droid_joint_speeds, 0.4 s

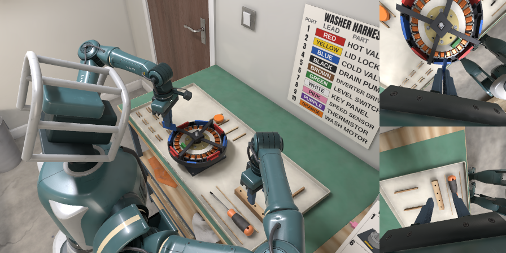R joints 128 53 -116 112 -67 86 -37, 407 -233 157, 0 1 -100, -100 -1 0, 46. L joints 128 51 -109 123 -65 88 8, 352 190 168, 0 1 -100, -86 -51 0, 5. Torso joints 335. Base. Camera 19 -561 878, 36 65 -67, 83 -55 -7

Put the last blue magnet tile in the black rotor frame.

[0.00, 0.00, 0.00, 0.00, 0.00, 0.00, 0.00, 0.58, -0.06, -0.88, 0.10, -0.31, 0.16, -0.31, 0.90, 1.00, -0.002, 0.000, 0.000, 0.000]
